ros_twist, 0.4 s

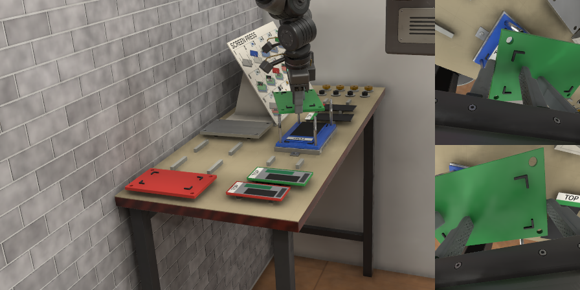R 463 -45 136, -3 5 -100, 57 -82 -6, 110. L 407 67 136, 15 -23 -96, 55 -79 28, 38. Base. Camera -284 1344 569, 57 -75 -35, -81 -58 -9

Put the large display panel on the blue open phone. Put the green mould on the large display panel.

right_twist: {linear: {x: -0.064, y: -0.016, z: 0.000}, angular: {x: 0.01, y: 0.01, z: -0.69}}
right_gripper: {position: 0.110}
left_twist: {linear: {x: 0.012, y: 0.009, z: -0.001}, angular: {x: 0.01, y: -0.01, z: -0.69}}
left_gripper: {position: 0.036}
cmd_vel: {linear: {x: 0.000, y: 0.000}, angular: {z: 0.000}}
